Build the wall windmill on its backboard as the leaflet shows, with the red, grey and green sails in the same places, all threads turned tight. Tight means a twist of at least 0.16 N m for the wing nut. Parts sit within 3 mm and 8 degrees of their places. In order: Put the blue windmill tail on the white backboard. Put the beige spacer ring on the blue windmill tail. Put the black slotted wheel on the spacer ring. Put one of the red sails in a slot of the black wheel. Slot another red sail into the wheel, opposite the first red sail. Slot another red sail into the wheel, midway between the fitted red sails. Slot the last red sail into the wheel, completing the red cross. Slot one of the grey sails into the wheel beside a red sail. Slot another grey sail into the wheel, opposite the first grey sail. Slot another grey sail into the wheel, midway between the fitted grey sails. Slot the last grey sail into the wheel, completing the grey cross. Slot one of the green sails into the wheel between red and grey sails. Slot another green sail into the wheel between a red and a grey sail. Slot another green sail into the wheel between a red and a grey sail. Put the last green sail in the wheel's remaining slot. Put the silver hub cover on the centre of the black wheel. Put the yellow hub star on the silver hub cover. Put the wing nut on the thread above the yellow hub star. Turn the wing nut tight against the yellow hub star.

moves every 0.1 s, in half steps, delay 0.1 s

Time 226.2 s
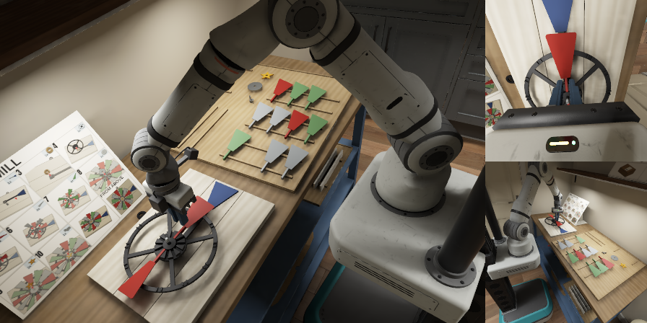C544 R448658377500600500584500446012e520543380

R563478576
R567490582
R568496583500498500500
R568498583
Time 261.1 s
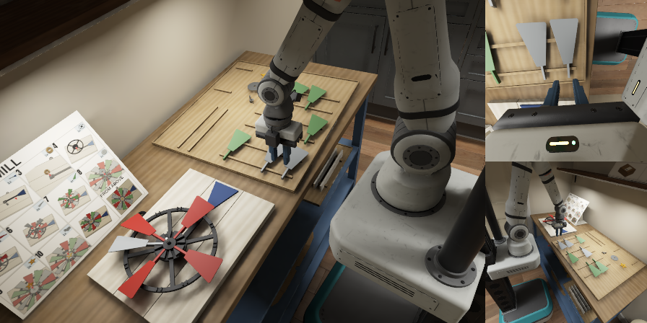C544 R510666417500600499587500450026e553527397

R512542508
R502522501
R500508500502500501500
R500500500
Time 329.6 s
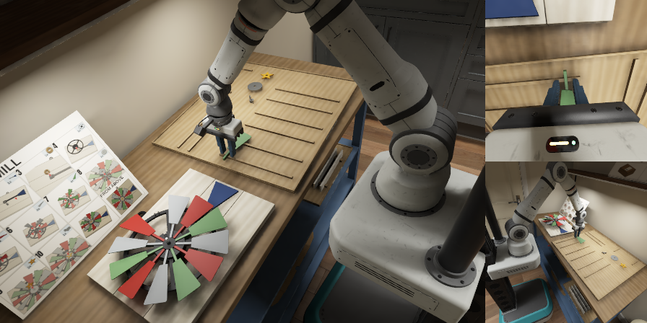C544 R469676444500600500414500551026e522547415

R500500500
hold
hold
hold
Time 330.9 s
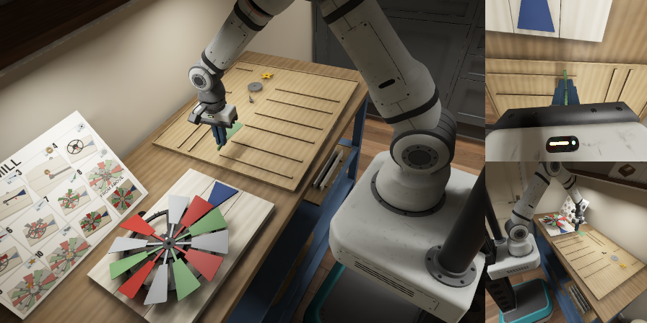C544 R465659435500600501405500533005e529539405

R451486405500462500500
R450496402498464499500
R450498402497464501500
R450500402497462501500
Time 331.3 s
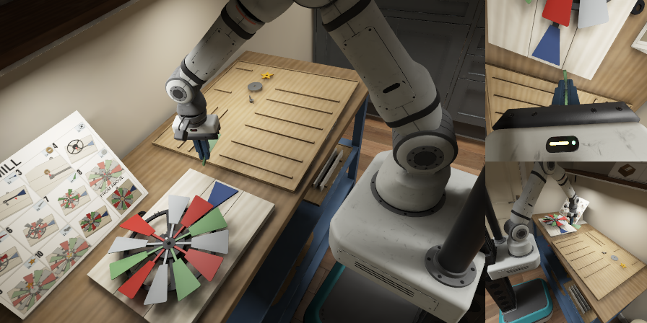C544 R453656412500600500400500502005e524541396

R450500402499462502500
R450500402500464500500
R450500402500464500500
R451504405499464502500
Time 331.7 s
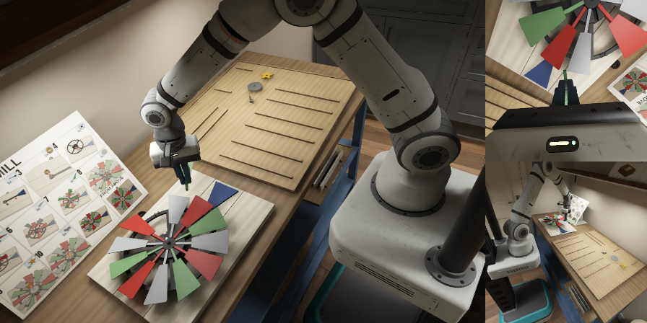C544 R443656394500600501403500478005e518545387

R452508407499464502500
R458524417498474499500
R466540432498484499500
R479544461499492502500
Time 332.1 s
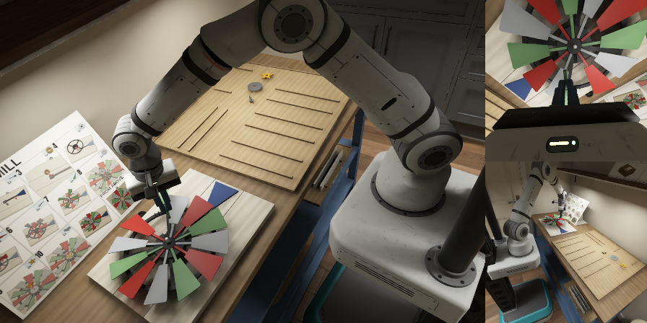C544 R433661374501600500410501456005e510552379

R491538487
R500522500
R502508501
hold
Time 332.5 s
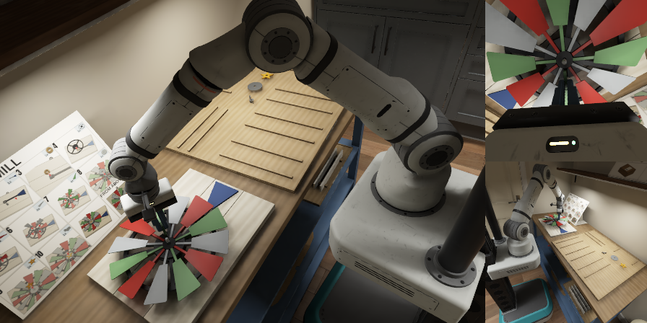C544 R432666372500600500411500454005e508554378

hold
hold
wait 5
R497502501
R497504501500498500500
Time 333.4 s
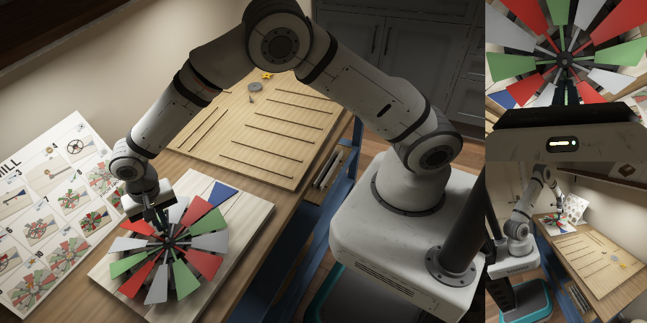C544 R431667372500600500411500454005e507554378

R498506499
R501504498
R502504496
R502506496
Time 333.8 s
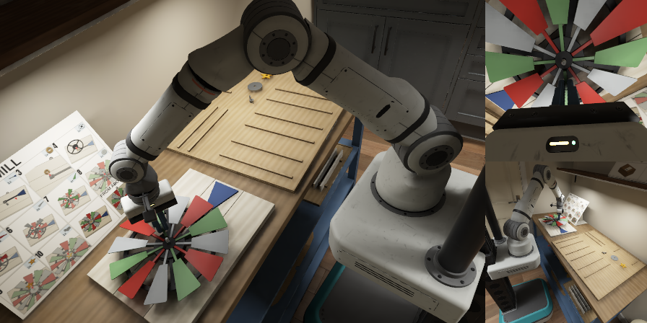C544 R431668371499600500411499454005e507555378

R501506498
hold
hold
hold
R500500500500500500510
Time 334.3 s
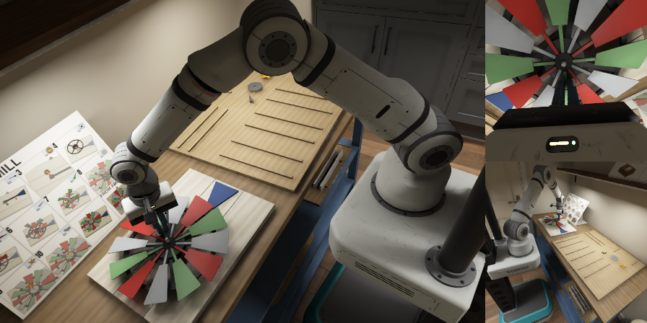C544 R431668371500600500411500454005e507555378

R500500500500500500507
hold
hold
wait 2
R502478501
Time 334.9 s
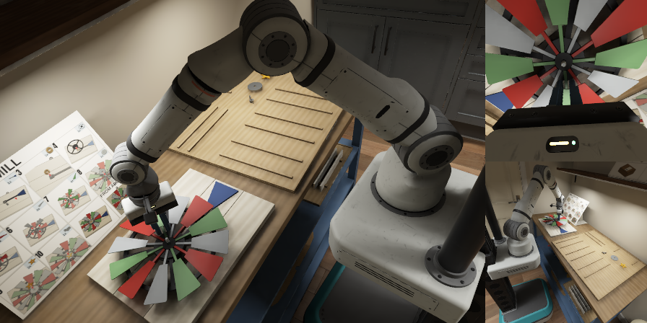C544 R431668371500600500411500454012e507555378

R504458506500500500540
R513446533500500500540
R523450562500500500540
R532464589500502500540
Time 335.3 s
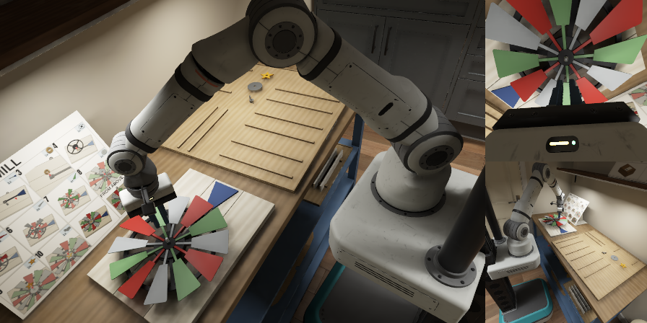C544 R434659378499600500411499454024e512549382

R537480601500502500540
R539492606501502498540
R540498609501500498536
R540498609
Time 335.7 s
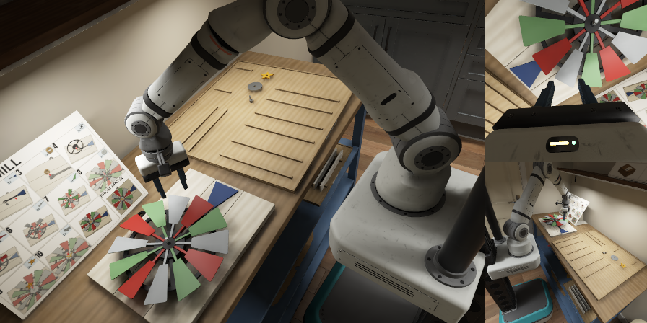C544 R441656397500600500411500455056e518545392

R539498606
R539500606502502501500
R538500608
R541500607
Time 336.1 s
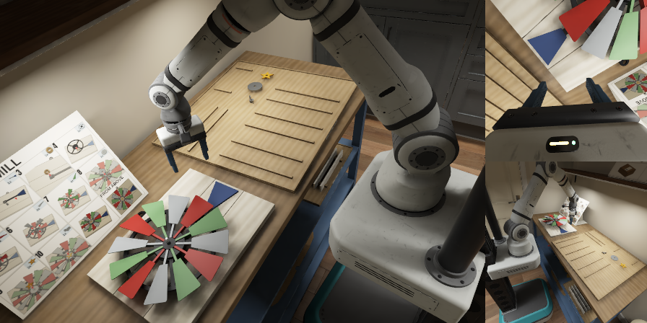C544 R451656423499600500411499455078e523543402

R541500607501502498500
R539500606
R538500608
R540500609
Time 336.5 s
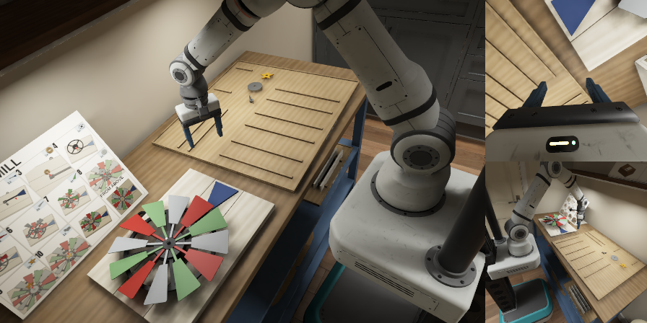C544 R458656443500600500410500456078e526543412

R541500607502502501500
R539498606
R539498606
R541500607
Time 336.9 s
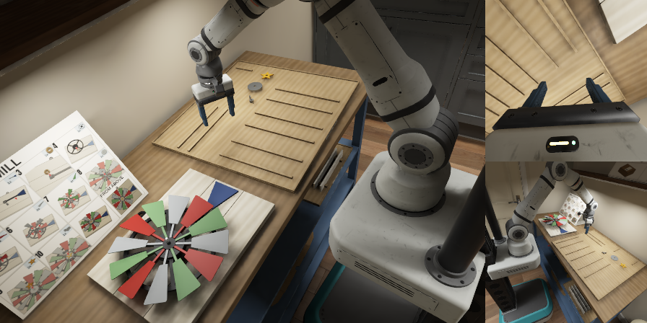C544 R467656466499600500410499457078e529546423

R541500607
R539500606
R539500606501502498500
R539500606
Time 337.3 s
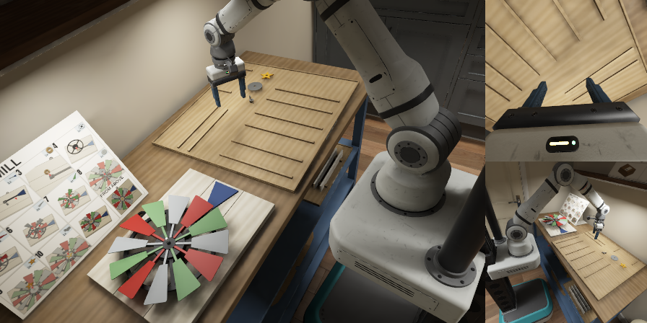C544 R476656492500600499410500457078e532551435

R541500607502502501500
R541502607
R539504606
R537516605
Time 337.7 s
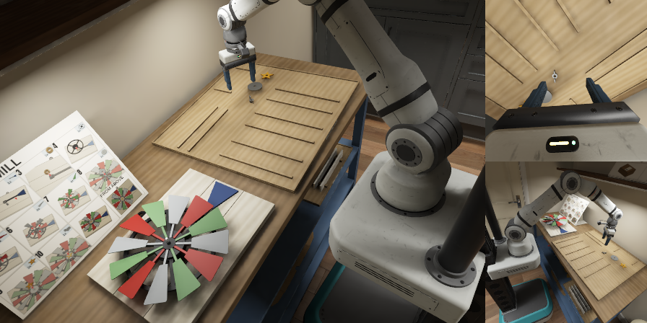C544 R485656515500600500409500458078e535560447

R538530599
R533550583
R523564562
R512560535
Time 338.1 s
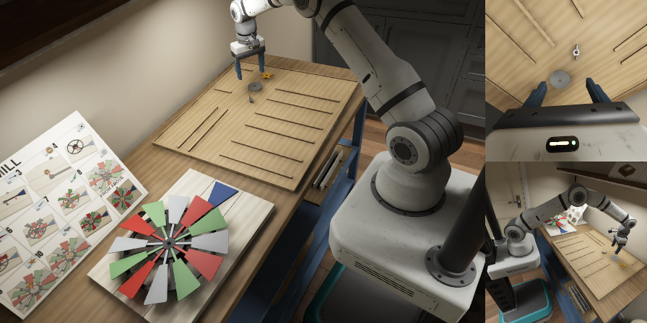C544 R491664532500600499409500458078e536574459

R505546513
R502524501
hold
hold
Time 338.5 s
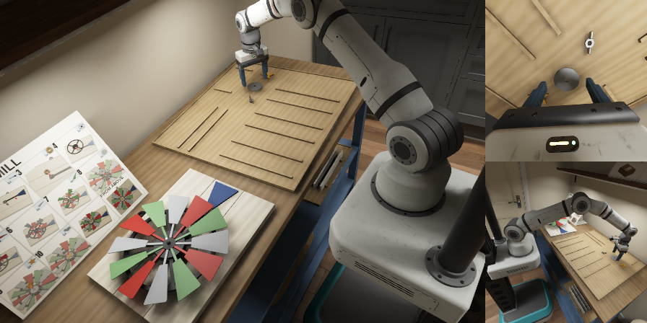C544 R492673535500600500409500458078e535577461

R498498499
hold
hold
hold
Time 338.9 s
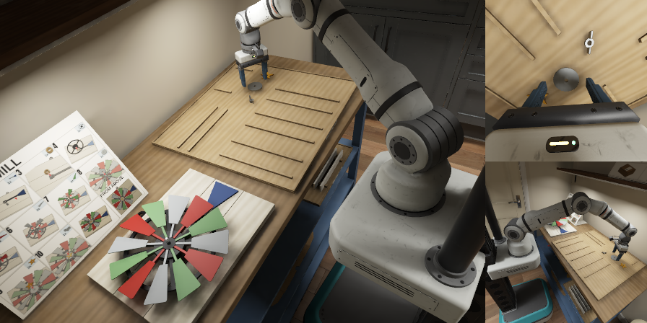C544 R492673535500600500409500458078e535577461

R499512502
R498524504500502500500
R499528502
R500524500
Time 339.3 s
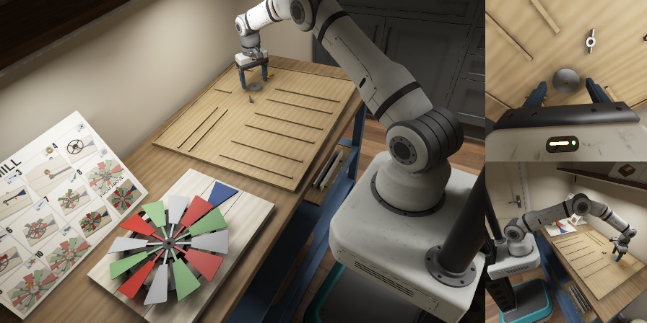C544 R491677535500600500409500459078e534580462

R500514500
hold
hold
R501498498500500500460
R500500500500500500460
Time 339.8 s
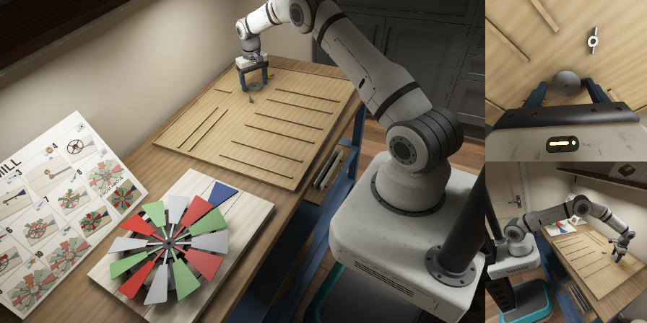C544 R491678535500600500409500459078e534581463

R500500500500500500460
R500500500500500500460
R500498500500500500460
R500498500500500500490
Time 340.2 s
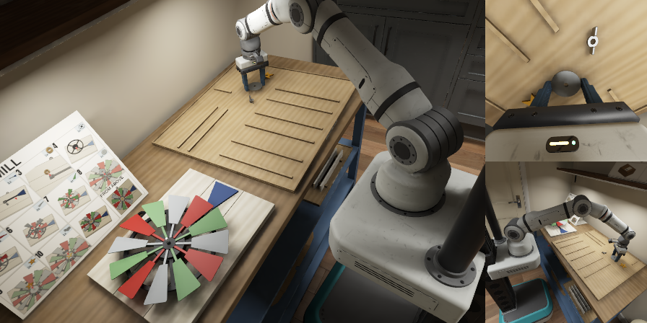C544 R491679535500600500409500459057e534581463

R500498500500500500490
R501500498500500500490
hold
hold
R500498500
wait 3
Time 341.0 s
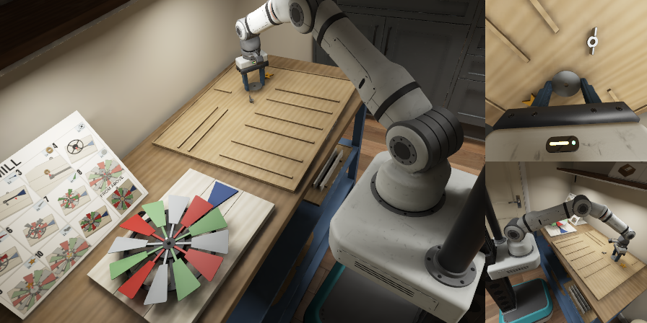C544 R491678535500600500409500459056e534581463

R500480500
R499456497
R495428487500498500500
R493418470
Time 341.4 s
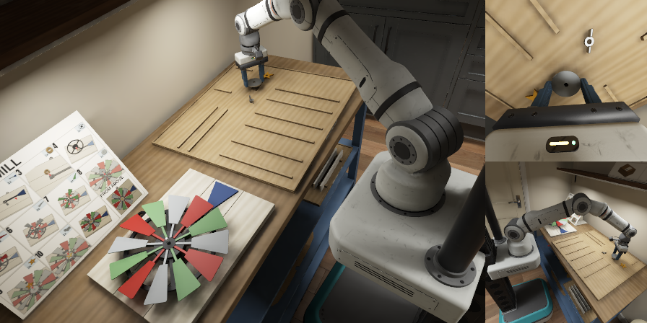C544 R491668534500600500409500458056e535576460

R484422443500498500500
R475440419
R468462402
R466480396498498499500
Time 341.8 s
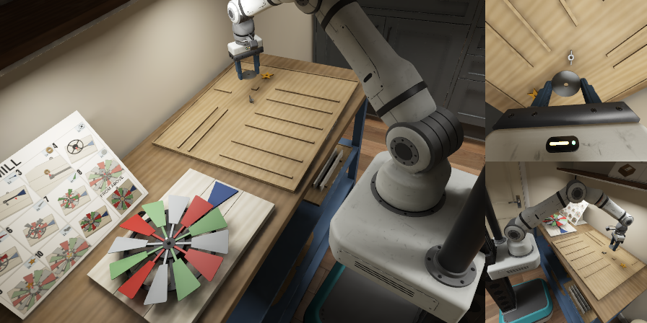C544 R485657516500600501410500457056e535561449

R467492395
R468496393500498500500
R466498392500498500500
R466498392
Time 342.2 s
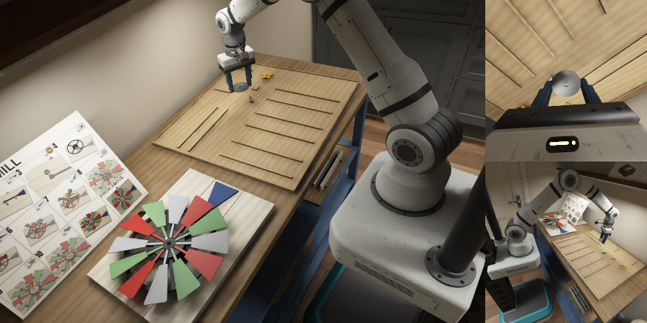C544 R478656493500600501410500456056e533551436

R465500394497498501500
R465500394
R466498392498498499500
R466500392500498500500
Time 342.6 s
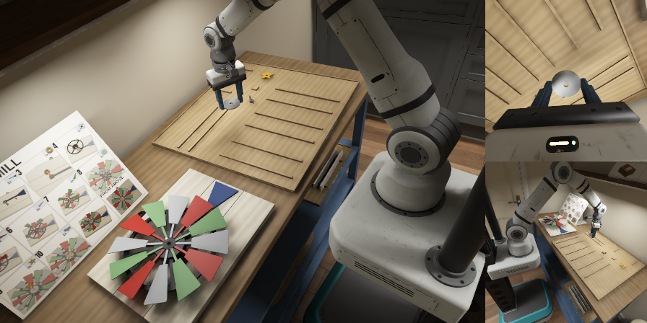C544 R471656470500600500411500455056e531545424

R468500393500498500500
R468500393
R466498392497498501500
R465498394
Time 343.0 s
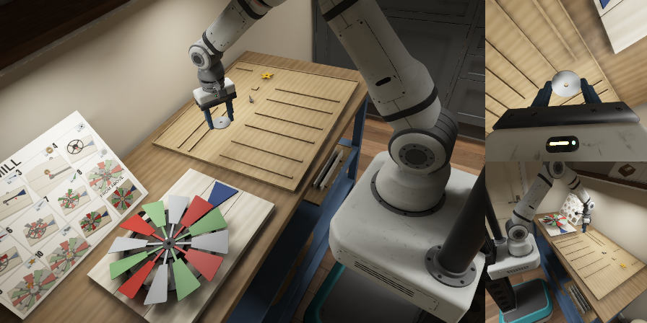C544 R464656450500600500411500454056e529542413

R467498395500498500500
R468500393500498500500
R466500392498498499500
R466498392
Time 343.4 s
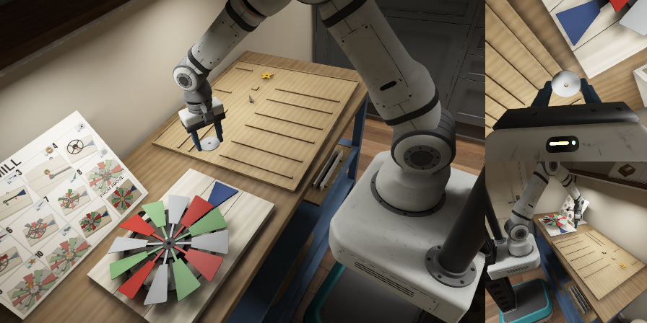C544 R456656424500600500412501452056e527540403

R466500392497498501500
R466500392
R468500393500498500500
R468498393500498500500
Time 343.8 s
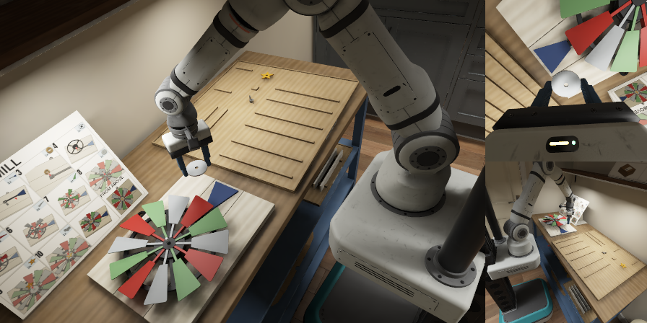C544 R450656404500600500413500452056e523541393

R466500392
R466500392497498501500
R468500393498496499500
R467500395
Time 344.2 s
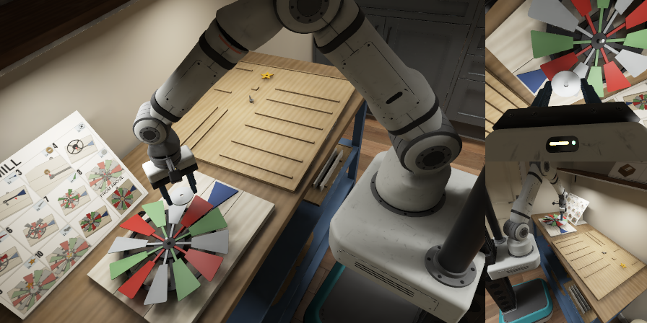C544 R442656378500600500414501450056e519544383

R469508400
R474516412
R482524442
R490526471
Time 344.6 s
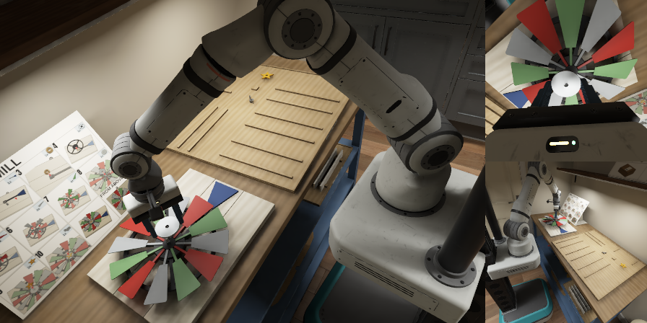C544 R437659363500600500414501450056e513549374

R496518489
hold
hold
hold
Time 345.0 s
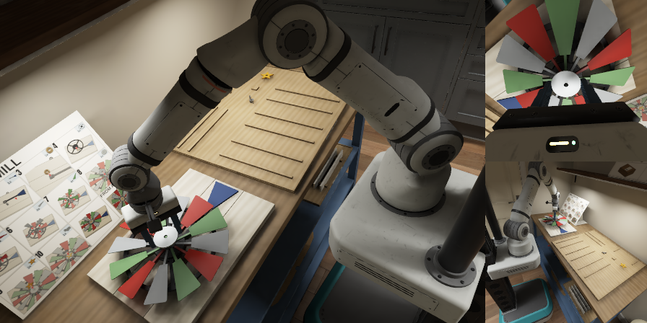C544 R437662361500600500414500450056e512550373

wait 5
R500502500
R500506500
R500510500
R500512500
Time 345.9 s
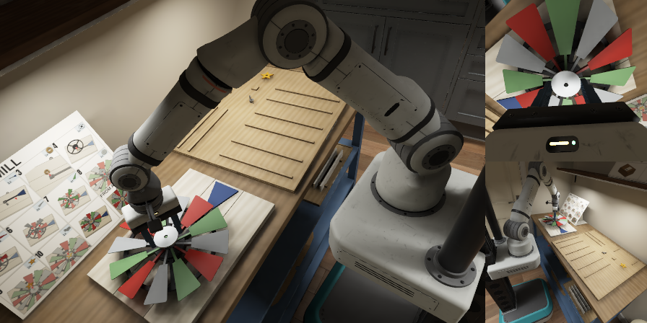C544 R437662361500600500414500450056e512551373

R498512499
R498512499
R500500500
hold
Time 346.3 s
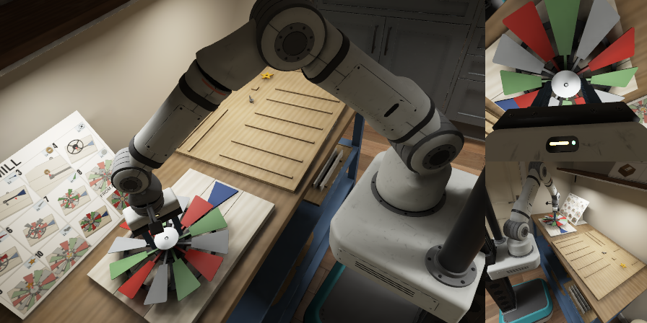C544 R437664361500600500414500450056e511551373

hold
hold
hold
hold
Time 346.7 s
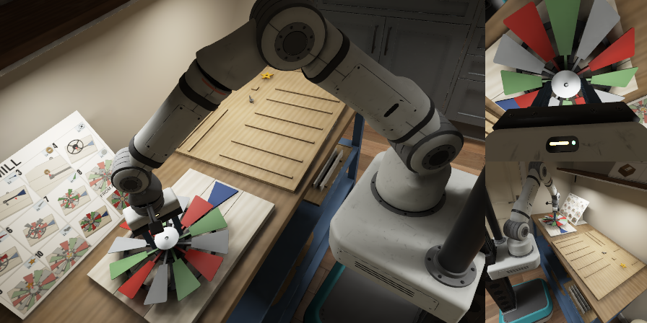C544 R437664361500600500414500450056e511551373

hold
R499502502
R497502501
R498504499
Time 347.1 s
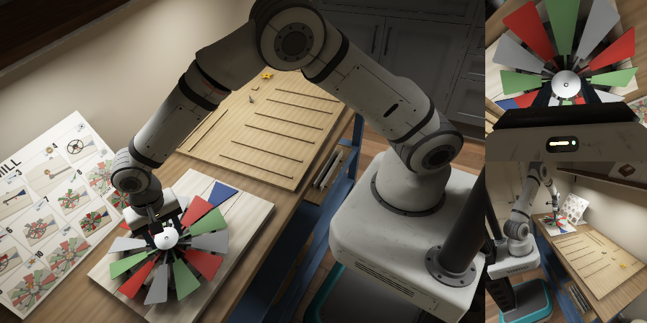C544 R437664362500600500414500450056e511551373

hold
R501502498
R502502496
R504504497
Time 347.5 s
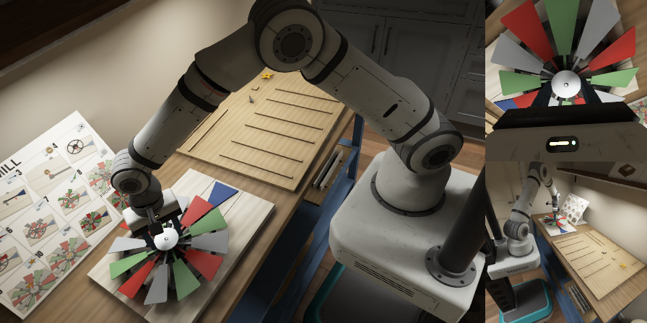C544 R437664361500600500414500450056e511551373

hold
R503504499
R502502501
hold
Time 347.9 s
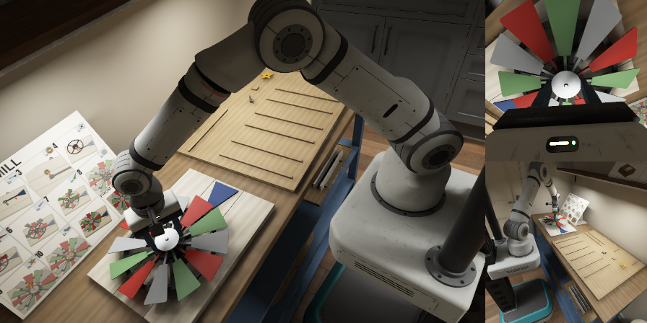C544 R437665361500600500414500450056e511552373

R501500503
R499502502
hold
R500502500
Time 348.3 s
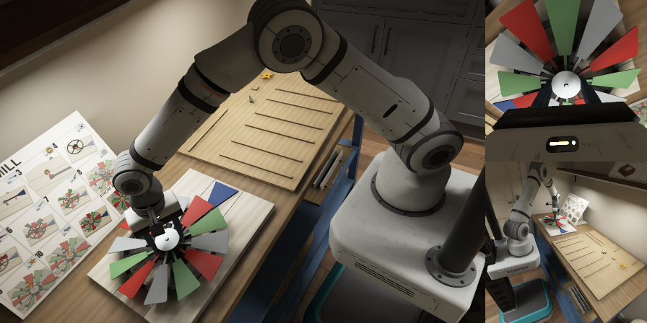C544 R437666361500600500414500450056e510552373

R501502498
hold
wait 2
R500502500
R500506500
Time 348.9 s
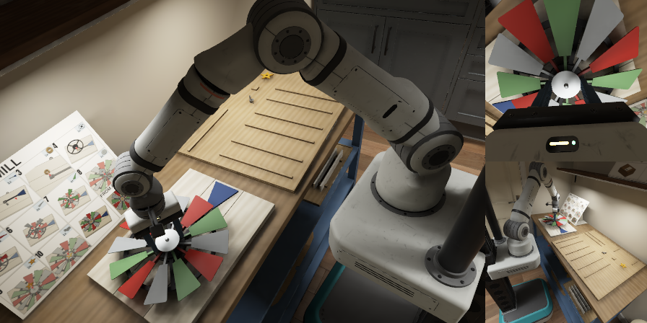C544 R437666361500600500414500450056e510552373

R500510500
R500510500
R500508500
hold
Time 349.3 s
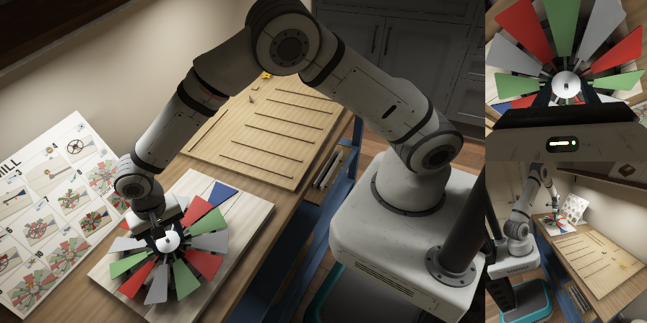C544 R437668361500600500414500450056e509553373

hold
hold
R500500500500498500513
hold
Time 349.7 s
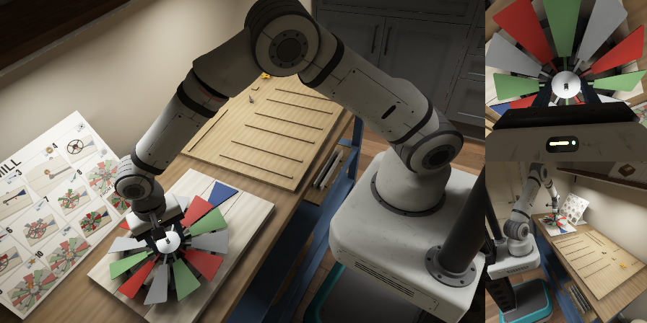C544 R437668361500600500414500449056e509553373

hold
hold
hold
hold
